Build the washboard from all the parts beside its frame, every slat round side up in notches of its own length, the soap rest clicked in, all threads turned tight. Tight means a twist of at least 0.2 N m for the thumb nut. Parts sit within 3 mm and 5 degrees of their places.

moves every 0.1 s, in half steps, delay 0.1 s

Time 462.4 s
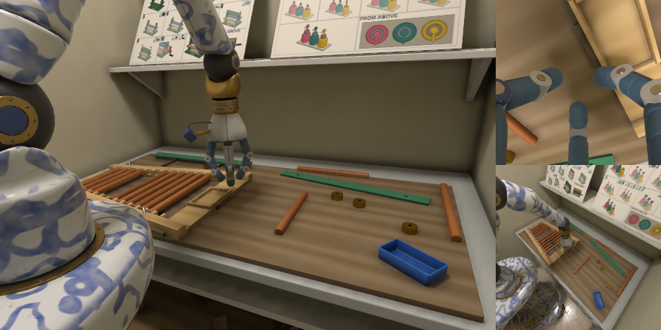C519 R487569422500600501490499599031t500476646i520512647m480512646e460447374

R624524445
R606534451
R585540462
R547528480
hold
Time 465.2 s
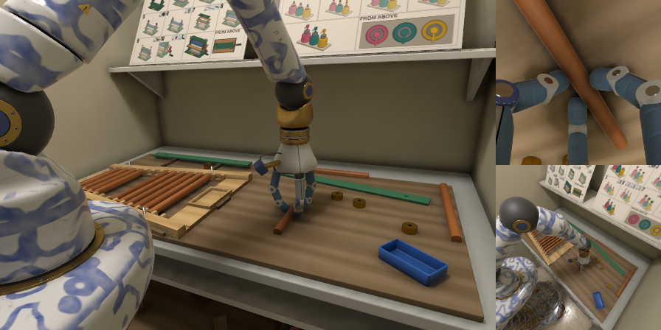C519 R519583409500600501489499599021t500482646i517510647m484508646e480459373

R446448523
R410456540
R387466552
R382476554500502500500
R383486552
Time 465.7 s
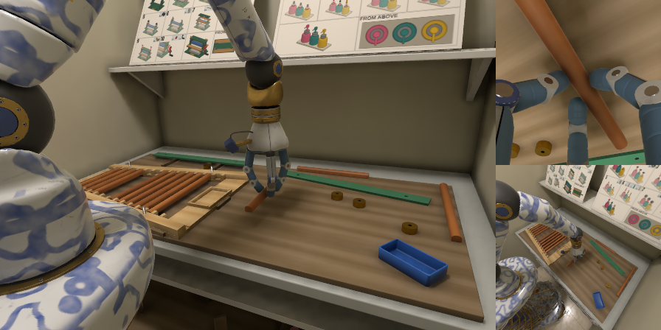C519 R503572416501600501489499599021t500482646i517510647m484508646e468450373

R382490554
R381492556i496497498m502502500
R380494553
R380496553
R382498554501502503500
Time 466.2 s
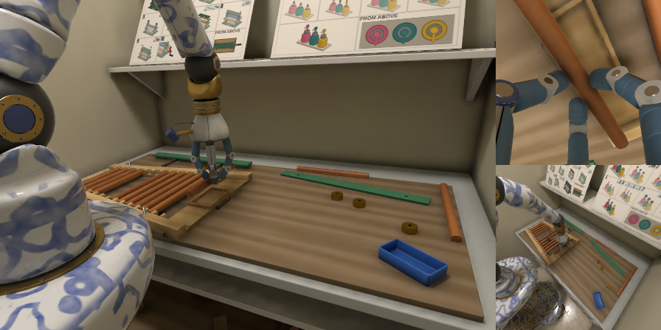C519 R467569431501600501490499600021t500482646i517510647m484509646e449446380

R382500554
R380502553
R380504553
R382508554
R383512552
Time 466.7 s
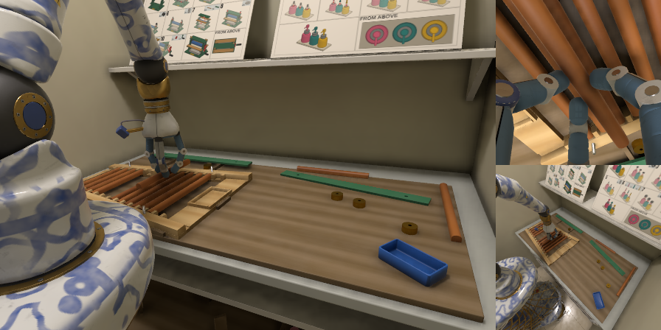C519 R439569444500600501491499600021t500482646i517510647m484509646e437449387

R384516553m502499499
R401526544
R424532534
R458522518
R485508507
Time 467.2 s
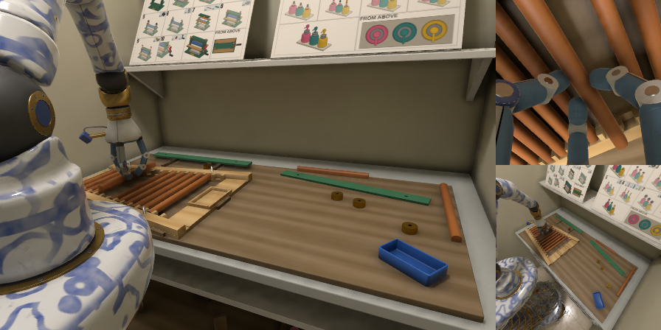C519 R410576456500600500491500600020t500482646i517510647m484508646e423459397

hold
hold
hold
hold
R500506500
R500514500500498500500
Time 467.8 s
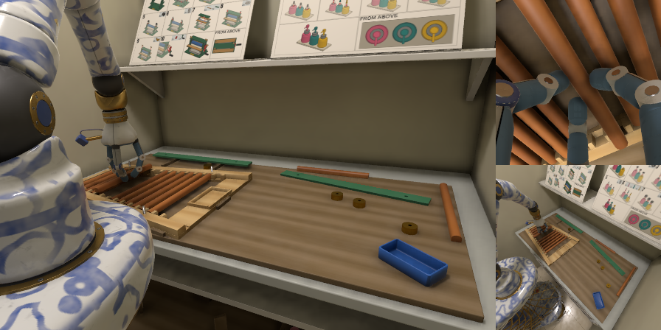C519 R409576457499600501491499600020t500482646i517510647m484508646e423459398

R500518500
R500516500i497498499m502501500
Rt500501500i499499500m501500500
R501504498t500499500i501501500m499500500
Ri502501500m499501500
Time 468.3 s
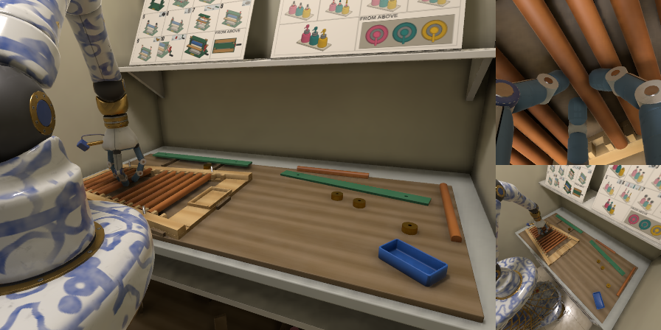C519 R409579457499600501490499600021t500482646i517509647m484508646e423461399

Rt500498500i503502500m498502500
R500502500t500497500i503502501m497502500
Rt500497500i504502501
R500502500i505503501m499501500
hold
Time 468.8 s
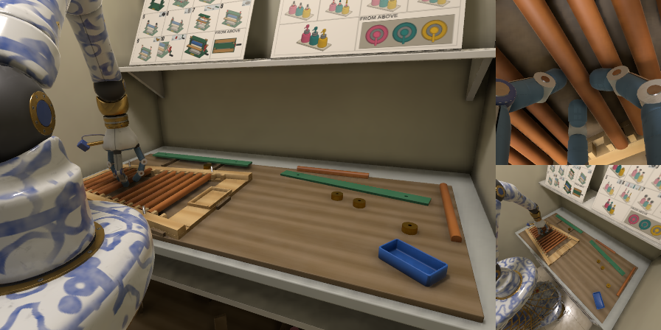C519 R409580457499600501490499600026t500479646i518510646m481510646e423461399

R500496500i506504502
R500490500
Ri506504502
hold
hold
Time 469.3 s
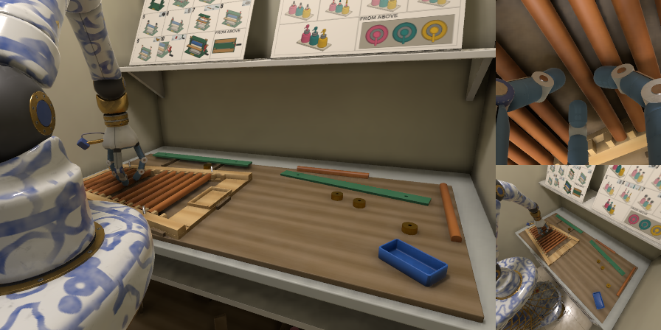C519 R409578456499600501490499600029t500478646i521512647m481510646e423460399

R522474501501508498500
R553450504504520497500t500497500i506503501m498501500
R590452506506536497500t500494500i503502500m495503500
R617468507509546496500i500500499
R629480509511552497500
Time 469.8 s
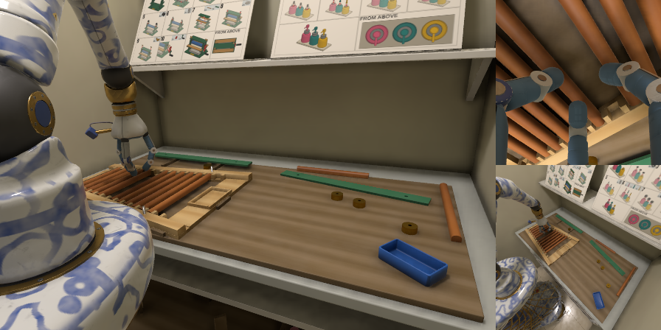C519 R420571457501600504505496600035t500476646i526515648m480511646e427456394

R634486509512554495500
R634490509512554495500
R634494509514554496500
R635498508514552499500
R637500509514552499500
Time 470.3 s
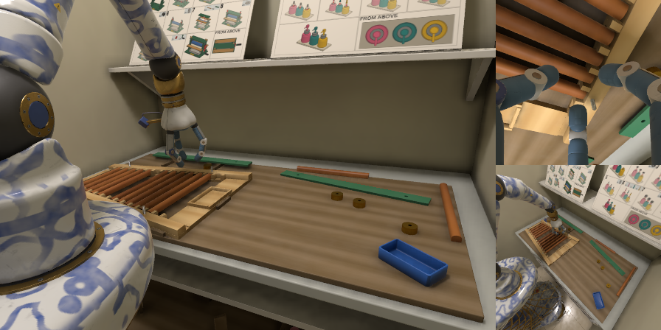C519 R458567461508599513555485582039t500472646i525514647m476513646e439454393

R637502509516552500500
R632504508516552500500
R633506507517552502500
R634508509519552503500
R636510510520552502500
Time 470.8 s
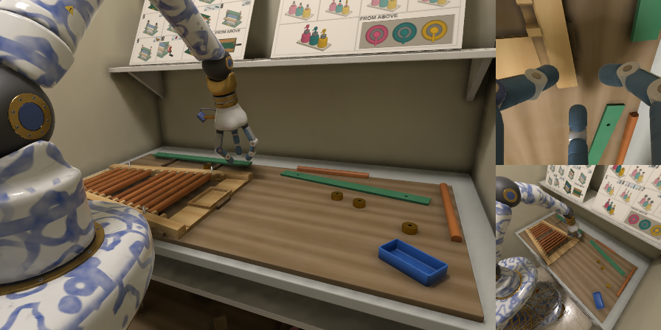C519 R491568463514597520584478549039t500472646i525514647m476513646e450459395

R631512510519550503500
R632516508520550504500
R629522506522548505500
R610530508519542506500
R587534509516534504500
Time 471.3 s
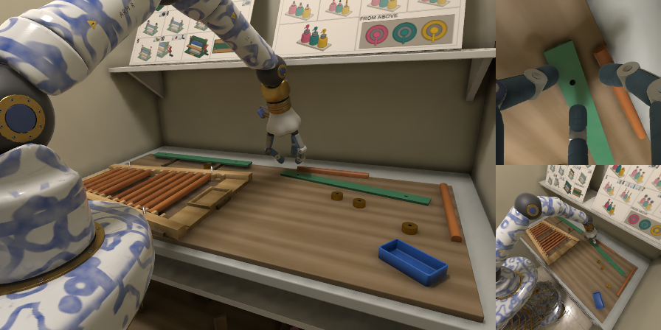C519 R530573466521593529598479497039t500472646i525514647m476513646e470475398

R550524504
R515508501504506500500
hold
hold
hold
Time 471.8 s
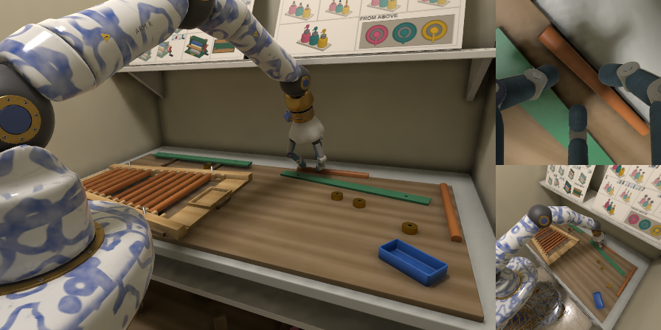C519 R539577467523592532597481484039t500472646i525514647m476513646e473480398

hold
R497500501
hold
R499500502
hold
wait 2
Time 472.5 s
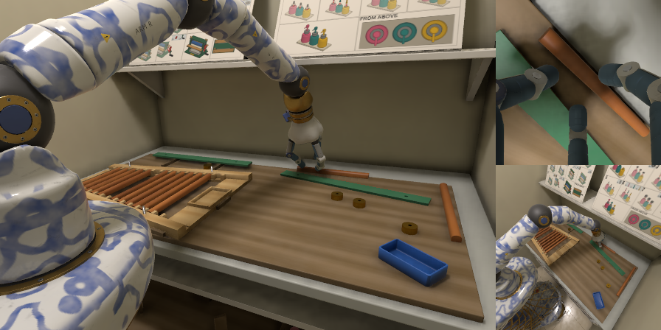C519 R539577468523592532597481484039t500472646i525514647m476513646e473480398

R500506500501500498500
R500516500
R500520500
R499518497501498498500
R490512485500494500500
R477504471500488500500
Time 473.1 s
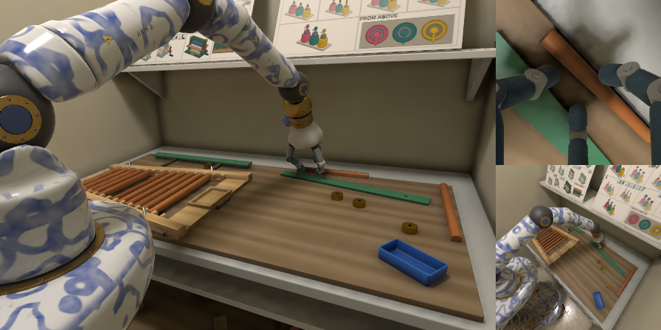C519 R539580468524592532597480485039t500472646i525514647m476513646e474481399

R472498464500484500500
R471498461500484500500m499501501
R473500462500482500500
R473500462499482502500
R475500462499482502500
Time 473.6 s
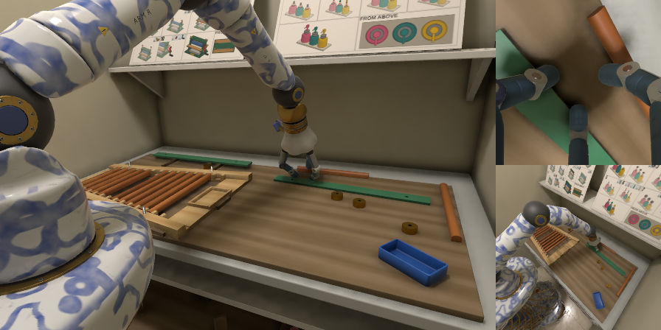C519 R532581459520591536598479498040t500472646i525514647m476514647e476472392

R479498463500484500500m500499500
R486498476500490500500
R498496495t500502501i497498500m503498500
R518478512502500501500t500501500i497499499m502498499
R542458527507502499500t500502500i496498499m504498499
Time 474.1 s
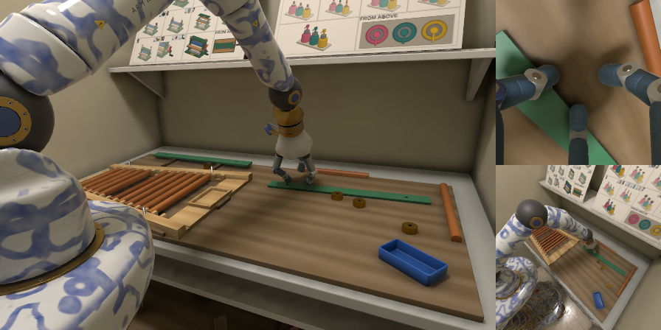C519 R527580452516591538597479509039t500473647i524514647m476514647e478467385

R575464550512504495500t500503500i498499500m502499500
R600486571515506493500t500503499i497498499m503498499
R606506574517506493500t500503499
R589514562515506493500t500501500i499499500m501499500
R552510535510504494500t500502500i498499500m502499500
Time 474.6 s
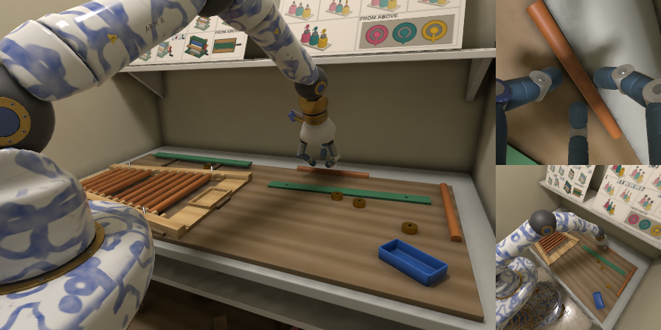C519 R547575466520587546597476503030t500477646i520512646m480511646e485479388

R517504514
Rt500499501i501500501m499501501
R500500500
R500502500
R501510498
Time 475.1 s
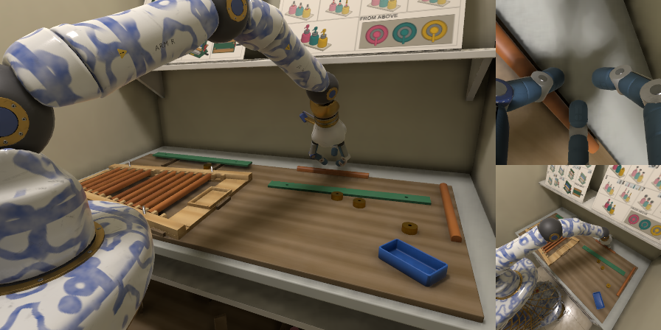C519 R554576471523584549596473500030t500477647i520511647m480511647e488486390

R500518496
R493514483
R484504466
R478500456
R478500456
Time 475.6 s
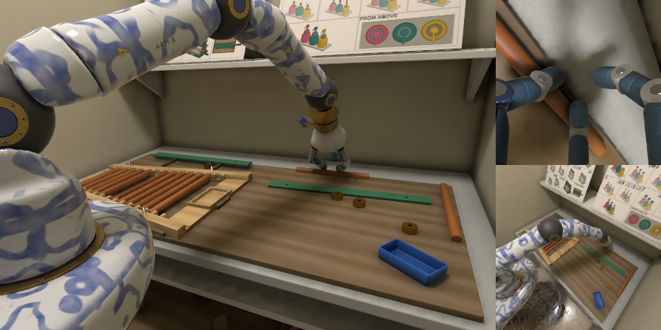C519 R552578466524584549596473500030t500477647i520511647m480512647e489482386

R477500458
R480500457
R480500457t500500499
R480500462
R488500475
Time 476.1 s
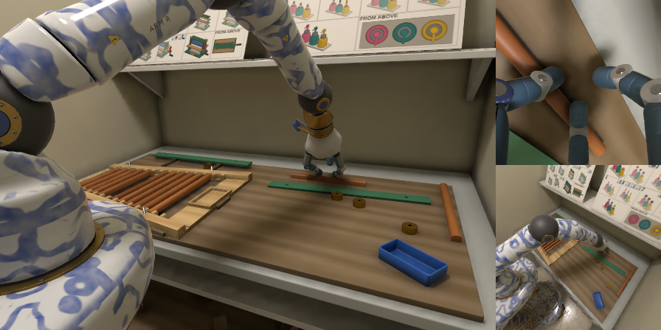C519 R547578455524584549596473500030t500477647i520511647m480512647e490473377

R496498491496500503500
R497488494484498509500
R494478490465498518500t500500501
R491488484447500526500
R490504481439502528500
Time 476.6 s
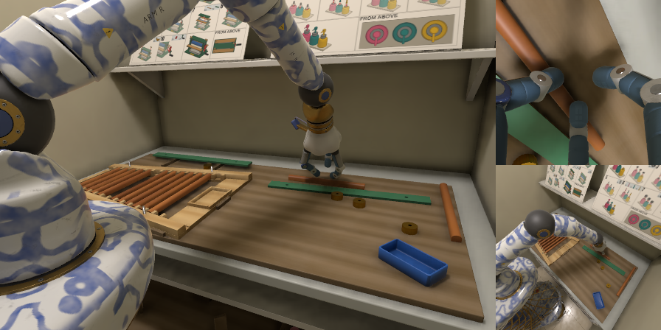C519 R544576451515592535598482505030t500477646i520511647m480512647e483475387

R494508485458502518500
hold
R497500496
R498500499498500499500
R500500500
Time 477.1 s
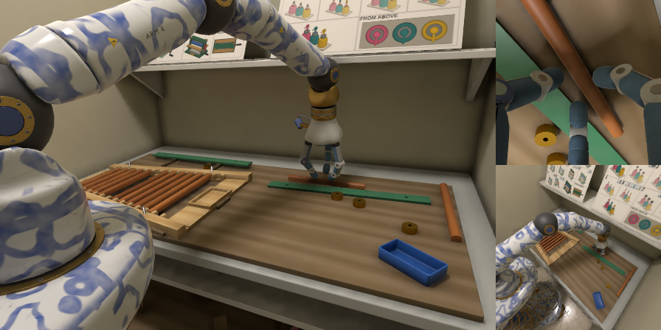C519 R543578447505599512600494507030t500477647i520511647m480512647e482483393

R500500500
R502510501495502504500
R502520501490504506500
R504528502487502507500
R499524502485500506500
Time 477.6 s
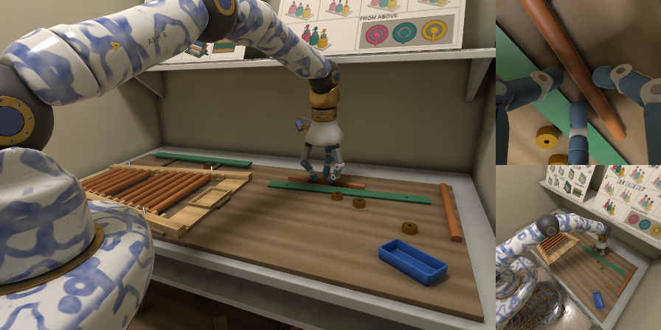C519 R543580447503600508600496506030t500477647i520511647m480512647e483487394

R500514500491500504500
R500506500
Rt500505500i495498500m504497500
hold
Rt500506500m504497500
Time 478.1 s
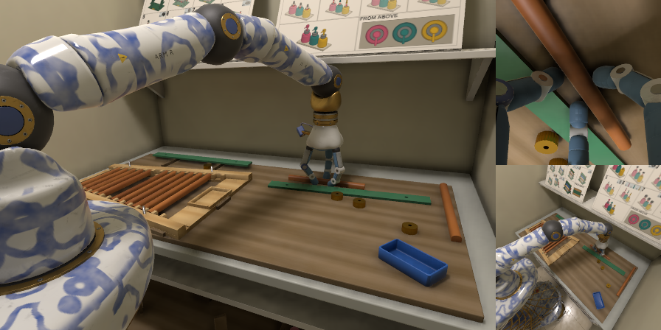C519 R543583448500600501600500506027t500479647i519511647m481511647e485495396

Rt500502500
Rt500502498i496498498m503499498
hold
Rt500504499i495497498m504499499
Rt500503500m503499500
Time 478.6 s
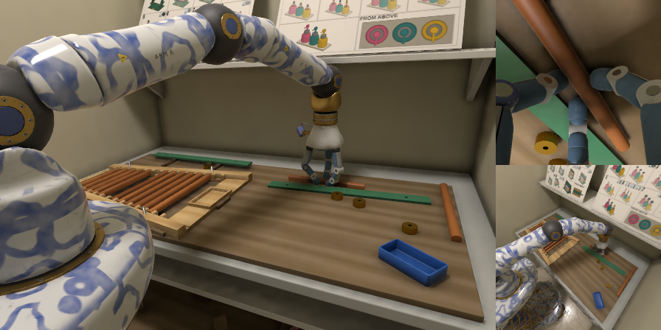C519 R543583448500600501600500506021t500482646i517510646m484509646e485495396

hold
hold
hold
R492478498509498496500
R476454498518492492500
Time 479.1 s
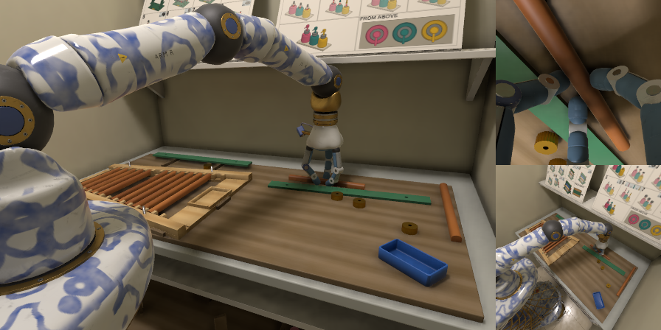C519 R543582448501600503600499507020t500483647i517510647m485508647e484491396

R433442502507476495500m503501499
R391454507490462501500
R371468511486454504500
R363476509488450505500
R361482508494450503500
